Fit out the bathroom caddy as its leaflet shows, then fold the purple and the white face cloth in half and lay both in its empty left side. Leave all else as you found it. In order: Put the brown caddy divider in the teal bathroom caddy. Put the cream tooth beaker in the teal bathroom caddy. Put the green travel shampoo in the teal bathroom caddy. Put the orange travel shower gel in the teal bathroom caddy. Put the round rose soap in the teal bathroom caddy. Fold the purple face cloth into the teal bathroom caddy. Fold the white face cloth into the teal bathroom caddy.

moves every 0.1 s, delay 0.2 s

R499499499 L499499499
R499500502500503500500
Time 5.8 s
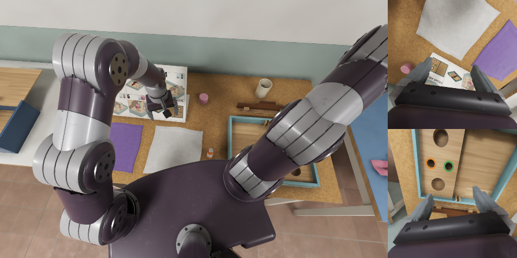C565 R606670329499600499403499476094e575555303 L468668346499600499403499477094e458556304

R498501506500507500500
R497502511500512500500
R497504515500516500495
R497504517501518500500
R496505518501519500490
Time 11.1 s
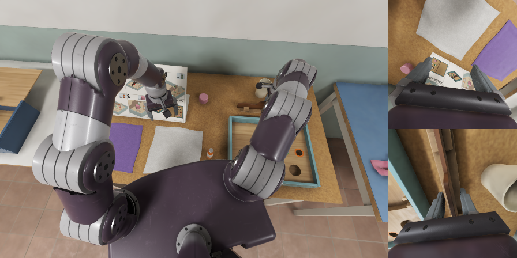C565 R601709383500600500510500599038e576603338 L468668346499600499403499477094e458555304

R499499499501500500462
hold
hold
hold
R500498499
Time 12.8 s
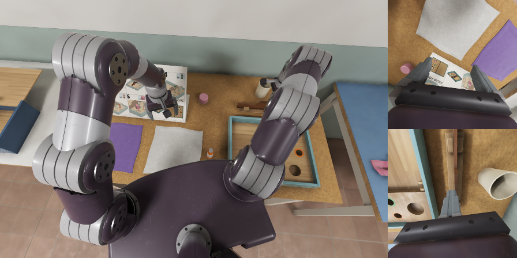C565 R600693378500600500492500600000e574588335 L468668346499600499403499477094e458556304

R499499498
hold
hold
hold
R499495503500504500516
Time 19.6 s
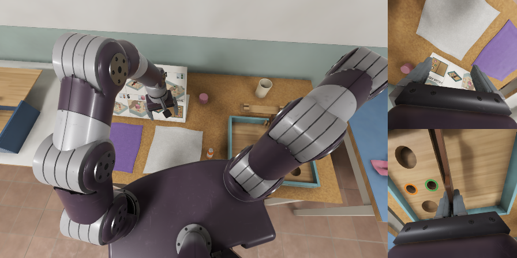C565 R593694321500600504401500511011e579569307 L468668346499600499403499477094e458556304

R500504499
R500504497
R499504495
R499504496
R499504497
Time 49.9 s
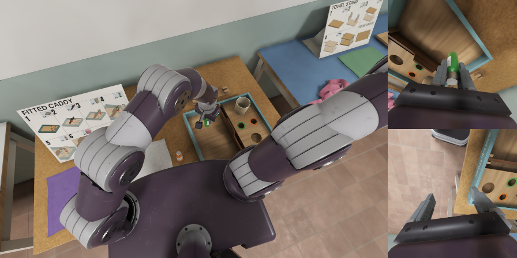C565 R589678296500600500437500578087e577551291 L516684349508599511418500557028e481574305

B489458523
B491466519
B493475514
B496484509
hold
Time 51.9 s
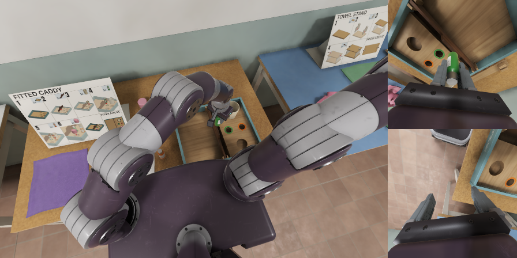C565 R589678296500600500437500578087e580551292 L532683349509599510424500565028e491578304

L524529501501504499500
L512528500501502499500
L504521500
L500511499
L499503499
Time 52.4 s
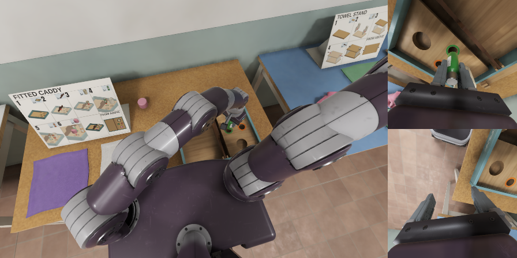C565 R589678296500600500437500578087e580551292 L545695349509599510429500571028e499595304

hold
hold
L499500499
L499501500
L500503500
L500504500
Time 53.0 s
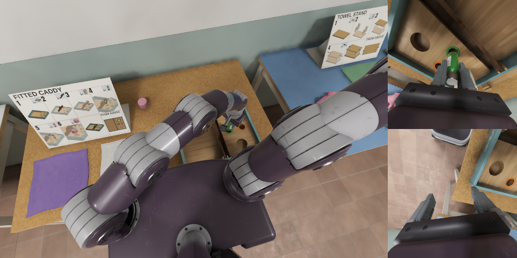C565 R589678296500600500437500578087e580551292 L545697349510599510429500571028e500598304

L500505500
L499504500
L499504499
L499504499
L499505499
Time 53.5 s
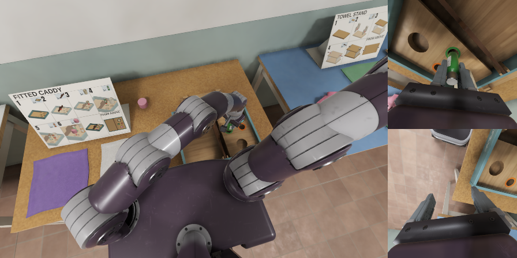C565 R589678296500600500437500578087e580551292 L546700349510599510429500571028e500600305

L499505499
L499505499
L500504500
L499504500
L499504499
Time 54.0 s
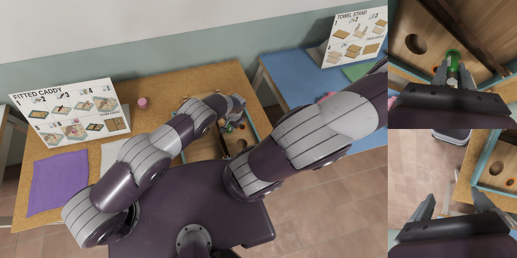C565 R589678296500600500437500578087e580551292 L546703349510599510429500571028e500603305

L499504499
L499504499
L499504499
L499505499
L500505499
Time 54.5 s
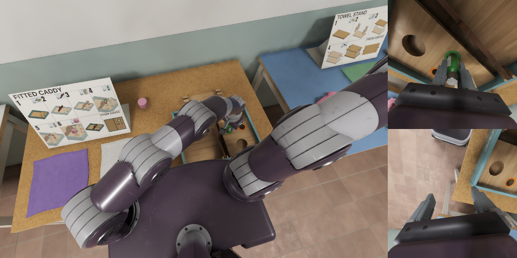C565 R589678296500600500437500578087e580551292 L546706349510599510429500571028e501605305

L500504499
L499504499
L499505499
L499499499
hold
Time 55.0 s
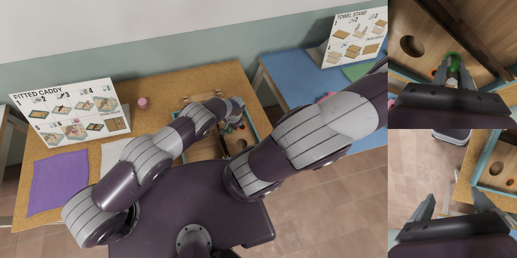C565 R589678296500600500437500578087e580551292 L546707350510599510429500571028e501607305

hold
hold
hold
hold
L499499499500500500516
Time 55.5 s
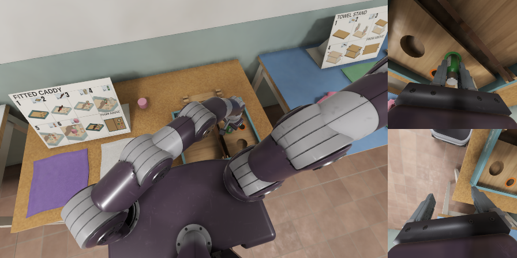C565 R589678296500600500437500578087e580551292 L546707349510599510429500571028e501607305

hold
hold
hold
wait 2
L499487499
L499474499
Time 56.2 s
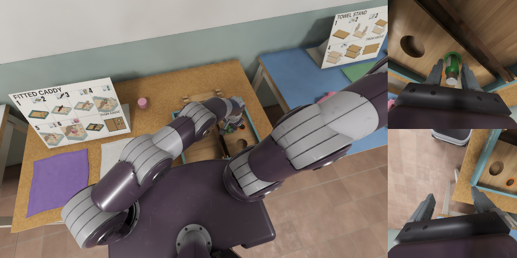C565 R589678296500600500437500578087e580551292 L546707349510599510429500571044e501607305

L499465499
R497499500 L495465497
R489500507500496500500 L481468493499497501500
R479501516500492500500 L466474488498494501500
R467501525500487500500 L453483483498493501500
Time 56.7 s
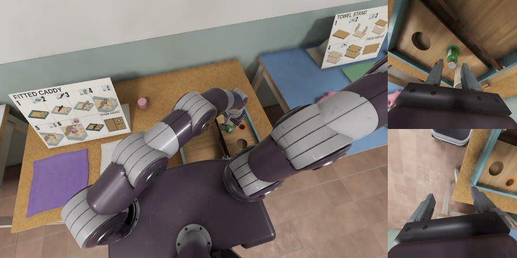C565 R588678297500600500437500578087e579551292 L544693349510599510429500571044e499596304

R459502531501484500496 L446491481498493501500
R455503535501482500500 L443494480498492502500
R454504535501482500495 L443495480498492502500
R455504534501482501500 L444496479498492502500
R454505534501482501494 L444496479498492502500
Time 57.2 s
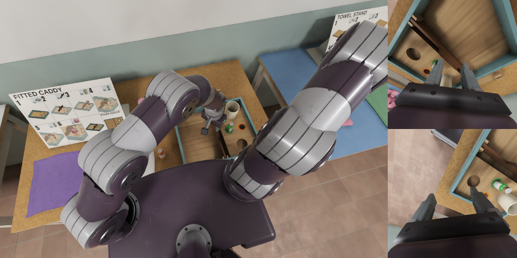C565 R573678310501600499421501561083e565552302 L523687342508599509421501562044e489576302

R454506534501482501500 L443496479498492502500
R453506533501482501495 L443496479498492502500
R452505530501482501500 L443496479498492502500
R450506527501482501494 L443495479498493503500
R447505520501482501500 L443495479499493503500
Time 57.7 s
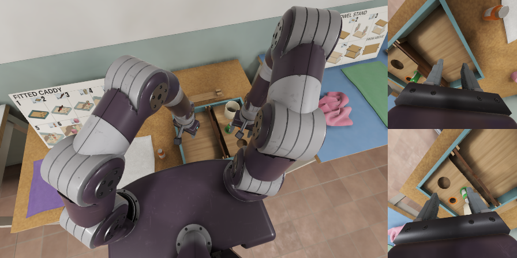C565 R549680331501600499405501530067e547554317 L491684331505600507413501549044e475564300

R444504513501482501500 L443496479499492502500
R442502504501482501500 L443496478498492502500
R442502495500482501500 L443495478498492502500
R443502487500482501500 L444495478498492502500
R444503481500482501497 L443496479498492502500
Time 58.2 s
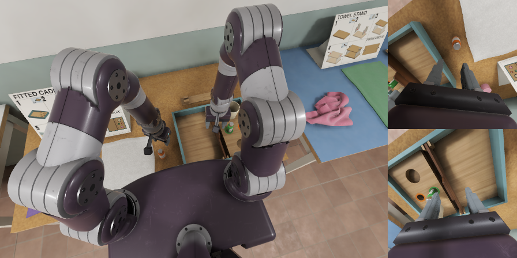C565 R522682339501600500400501498061e527557324 L463682321502600505407500537044e459558298

R446503477500482501500 L443496479498492501500
R447503476500482501500 L444495479498492501500
R447502475500482501500 L445495479498492501500
R447502475500482502500 L448496479498493501500
R448503475499482502500 L458497483498495501500
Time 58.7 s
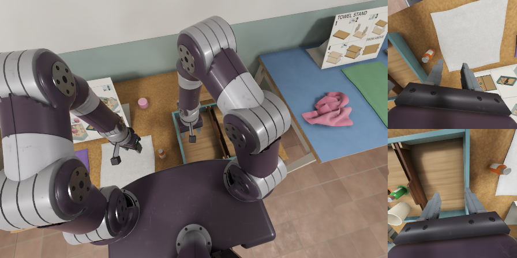C565 R494684330502600500406502467058e506559317 L434679311501600502403500523044e439554294

R449503476499482501500 L470498488499496501500
R450504477499482501500 L485498493
R454506478500483501500
R469511484500488501500
R485515491499493501500 L501500499499500501500
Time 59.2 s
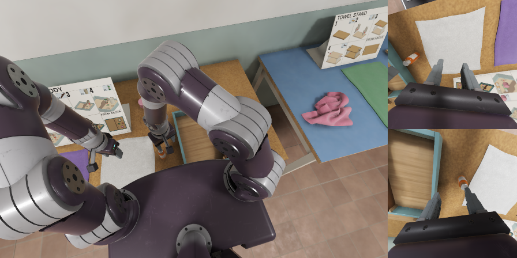C565 R468686319501600500421501438058e489563306 L419678305501600500401501516044e427553289

R495511497
hold
hold
hold
hold
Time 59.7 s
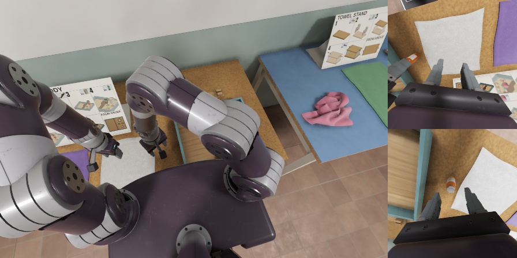C565 R461691316501600500427500432058e483569303 L419678305500600499401500516044e427553289

hold
R502500500
L502499500
hold
L502499499
hold
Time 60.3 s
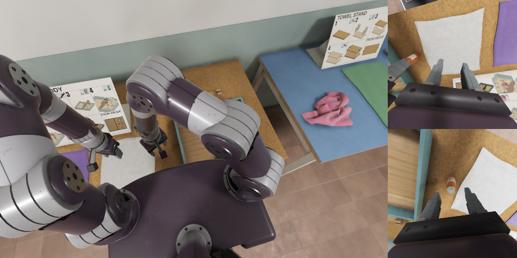C565 R461691316501600500427500432058e483569304 L419678305500600500401500516044e427553289

hold
R503511499
R504524498
R503531498
R501531499
R501528500
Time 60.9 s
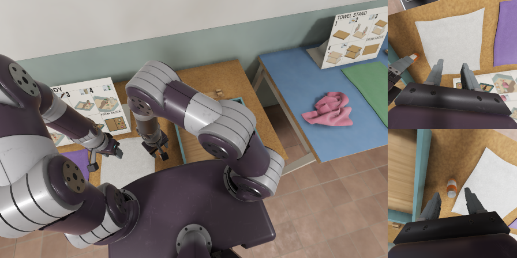C565 R462698316501600500427500432058e481573305 L419678305500600500401500516044e427553289

R502522499
R502513499
hold
hold
hold
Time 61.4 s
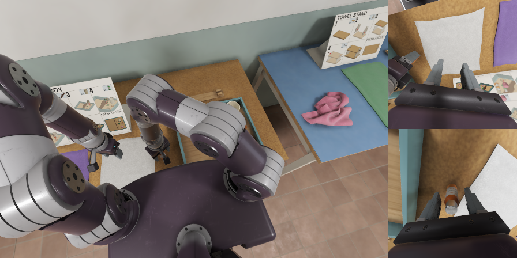C565 R462709315501600500427500432058e477584307 L419678305500600500401500516044e427553289

R501499499500500501460
R501499499500500501460
R501499499501500500460
R501499500501500500490
R501499499500500500490
R501499499500500500490
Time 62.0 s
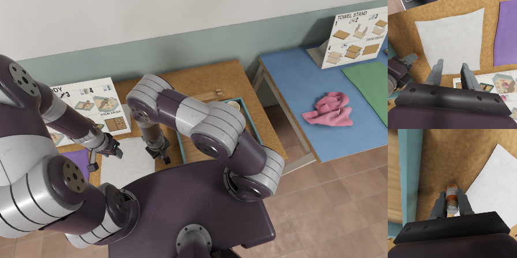C565 R462709315500600500427500432028e477584307 L419678305500600500401500516044e427553289

hold
hold
hold
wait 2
R503487500500502500500
R507474501500505500500
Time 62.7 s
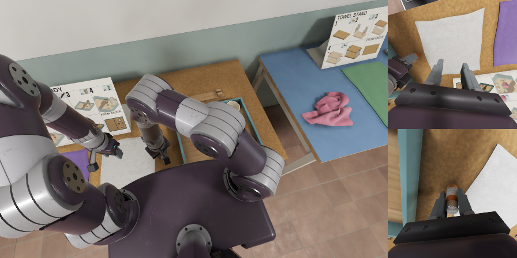C565 R462709315500600500427500432028e477584307 L419678305500600500401500516044e427553289

R519466505500510500500
R534466509499515500500
R545471512499517500500
R551477514500518500500
R554484514500518499500
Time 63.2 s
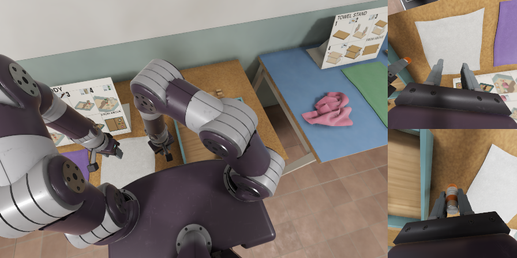C565 R470697318500600500418500442028e484572308 L419678305500600500401500516044e427553290

R556487513500518499500
R558490510500518499500e534487524 Le500500499
R559491508500518500500
R560494505500518500500
R560495503500518499500
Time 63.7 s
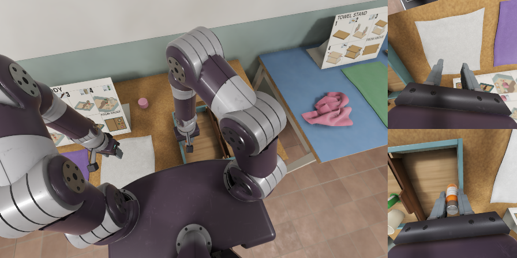C565 R496689324500600500404500471028e502562317 L419679305500600499401500516044e427553289

R559496502500518499500
R559498499500518499500
R558499498500518499500
R559499497500518498500
R559499497500518498500
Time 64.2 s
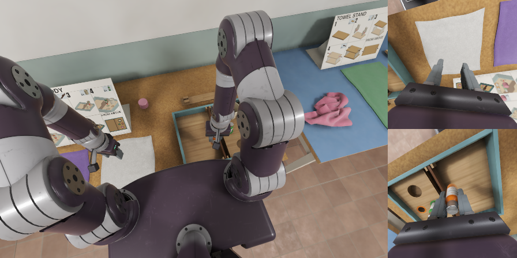C565 R527687325498600500400498503028e528560325 L419679305500600500401500516044e427554289

R558499497500518498500
R558499496500518498500
R559499496500518499500
R559499497500518499500
R558500497500518498500
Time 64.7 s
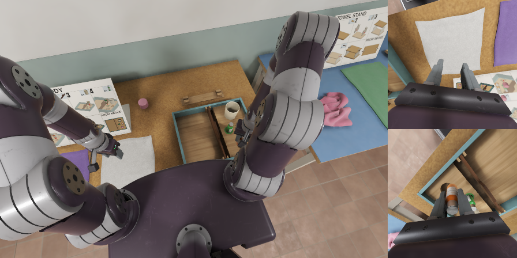C565 R556687323499600500406499534028e557560322 L419679305500600500401500516044e426554289

R559498498500518498500
R560497498500518499500
R560497498500518500500
R560498497500518500500
R559499496500518499500
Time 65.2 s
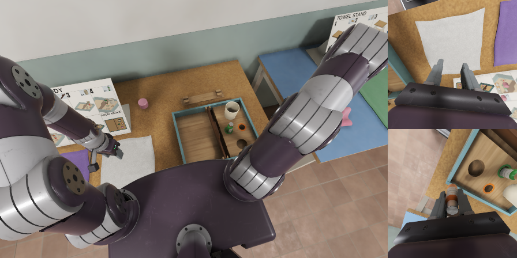C565 R586688322499600500422500562028e578561313 L419679305500600500401500516044e426554289

R559498496500518499500
R557498496500517499500
R554499496500516499500
R542499497500513499500
R530499498500510498500
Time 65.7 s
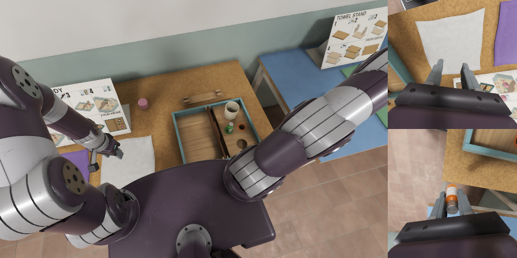C565 R616687320498600500446499584028e592566305 L419679305500600500401500516044e426554289

R516499499
R505499499
R500498499500500500500
hold
hold
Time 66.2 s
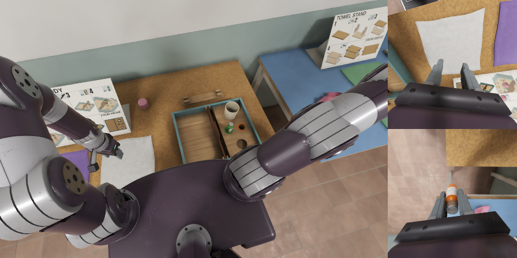C565 R629687319500600500458500591028e597571302 L418679305500600500401500516044e426554289

hold
hold
hold
R498499500
R498499500
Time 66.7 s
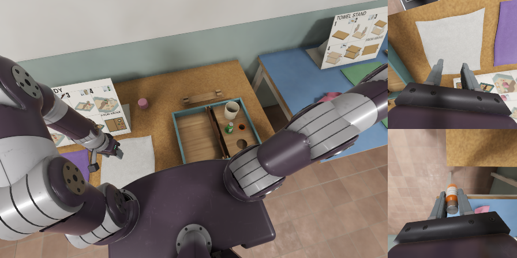C565 R629687319499600500458500591028e597571302 L418679305500600500401500516044e426554289

hold
hold
B501503504
B503512517
B505524534
B508536550
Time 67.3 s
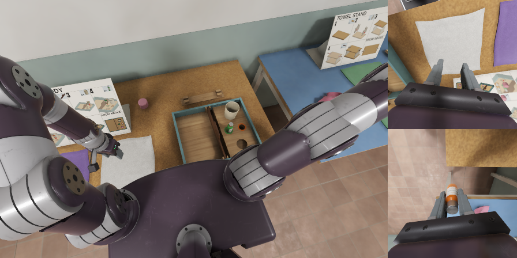C565 R629687320499600500458500591028e596571303 L418679305500600500401500516044e425554289

B509544561
B510548566
R499499499 B509548567
B509542560
B507533547
